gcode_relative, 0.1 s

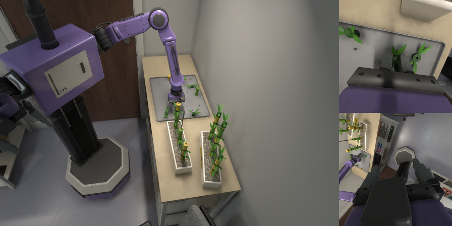R 401 -292 526, 14 26 -96, -17 -94 -28, 94. L 452 391 23, 23 -21 -95, -69 -72 -1, 21. Base. Camera 856 -340 1014, -33 54 -77, 81 59 6

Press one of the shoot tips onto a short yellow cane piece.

T2 G91 G1 X0.1 Y0.0 Z3.4 A0.0 B0.0 C0.0 S0.0
